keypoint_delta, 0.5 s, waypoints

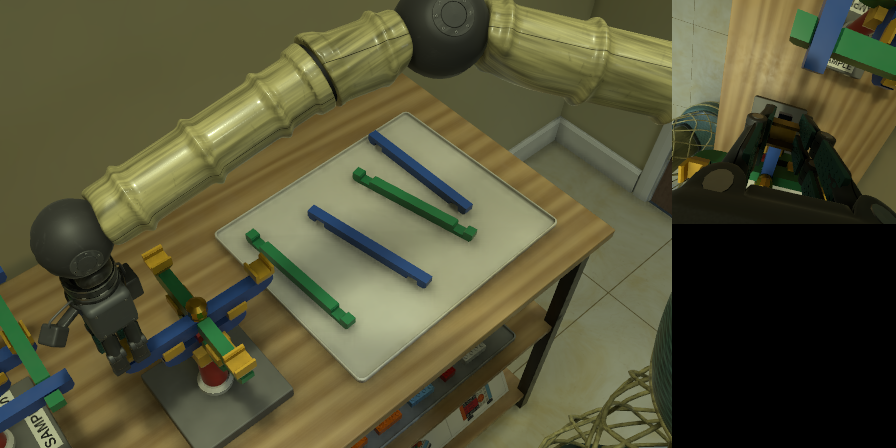R -287 879 509, 1 100 0, -64 0 77, 31. Base. Camera 1147, 0 78 63, 100 0 0

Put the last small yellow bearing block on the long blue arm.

R500512500494499508505499494
